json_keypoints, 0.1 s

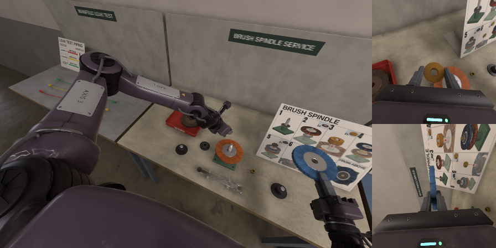R 476 -299 226, 97 26 0, 0 0 -100, 12. L 596 49 165, 57 -36 -74, -53 -85 0, 51. Base. Camera 126 33 706, 57 29 -77, 45 -89 0
{"right": {"points": [360.6, -329.8, 226.0, 476.5, -298.6, 242.0, 476.5, -298.6, 209.9]}, "left": {"points": [527.7, 92.2, 253.4, 577.4, 19.0, 165.0, 615.1, 78.9, 164.9]}, "base": [0.0, 0.0, 0.000]}

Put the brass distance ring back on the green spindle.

{"right": {"points": [360.4, -330.1, 225.9, 476.2, -299.0, 236.8, 476.3, -299.0, 216.6]}, "left": {"points": [492.6, 59.2, 249.9, 544.9, -9.2, 161.3, 576.5, 40.1, 161.3]}, "base": [-0.1, 0.0, 0.000]}
